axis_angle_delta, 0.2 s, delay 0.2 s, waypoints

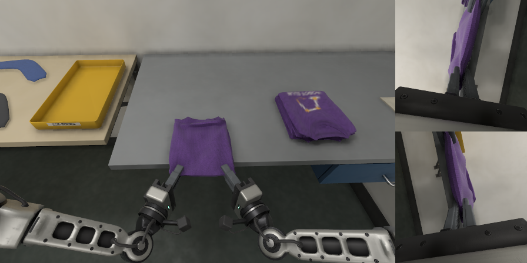R 398 -81 811, 90 42 -7, 7 1 100, 8. L 395 53 812, 92 -39 -7, -7 0 -100, 8. Base. Head 0 49. Camera 118 0 1302, 66 0 -75, 0 -100 0

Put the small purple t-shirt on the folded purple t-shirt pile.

right position: 1.4 0.0 6.5; rotation: 0.00 1.00 0.00 16.3; gripper: 0.5
left position: 1.4 0.1 6.5; rotation: -0.03 1.00 0.00 16.0; gripper: 0.5
base: 0.0 0.0 0.0
head: -0.1 -0.1
